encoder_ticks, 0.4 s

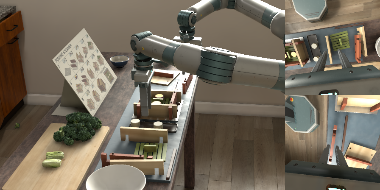R joints 107 48 -104 112 -80 85 -23, 557 -255 85, 0 0 -100, 100 -8 0, 24. L joints 118 42 -113 91 111 -86 44, 643 286 166, 0 0 -100, 0 100 0, 46. Torso joints 624. Base. Camera 303 1793 976, 20 -88 -44, -98 -20 -5
3262,2596,869,3326,1136,3013,1786,24,3393,2522,759,3086,3307,1073,2553,46,624,0,0,2048

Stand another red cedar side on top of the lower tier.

3235,2597,861,3333,1107,2992,1792,24,3393,2522,759,3086,3307,1073,2553,46,624,0,0,2048
